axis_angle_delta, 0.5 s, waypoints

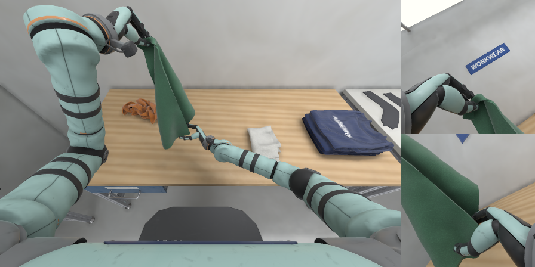R 470 83 1003, 0 100 -9, 100 0 0, 37, tips 13 14 105, 18 64 105, 4 64 105. L 506 145 1368, 61 -33 -72, -76 -2 -65, 1, tips 14 -28 106, 20 -42 105, 2 -41 106. Base. Head 0 53. Camera 72 0 1529, 60 0 -80, 0 -100 0

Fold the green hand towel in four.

right position: 0.0 0.0 0.0; gripper: 2.1; thumb: 0.0 0.8 0.0; index: 0.0 -1.0 0.0; middle: 0.0 -1.0 0.0
left position: 0.0 0.0 0.0; gripper: 0.0; thumb: 0.0 -2.0 -0.7; index: -0.4 1.2 -0.5; middle: 0.2 0.7 -0.4
